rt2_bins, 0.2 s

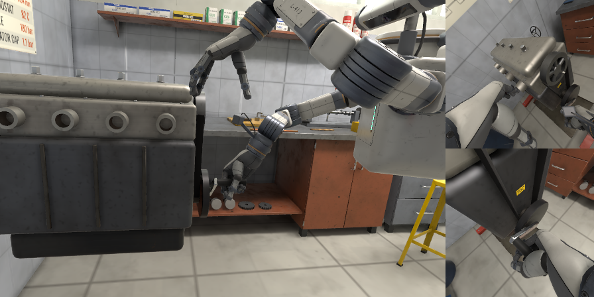R 464 151 779, 8 68 -73, 67 -58 -46, 0, tips 18 36 125, 21 46 120, 6 33 87, -9 31 84, -20 33 82. L 489 212 1054, 0 0 -100, -100 0 0, 96, tips 15 12 123, 21 -106 124, 4 -106 125, -13 -107 122, -28 -104 102. Camera 377 832 1075, 16 -96 -23, -98 -18 7

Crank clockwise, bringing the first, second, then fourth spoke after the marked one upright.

0 139 100 143 128 128 128 255 128 128 128 128 129 129 128 128 128 127 128 126 128 128 128 128 128 128 128 128 128 0 128 128 128 128 128 128 128 128 128 128 128 128 128 128 128
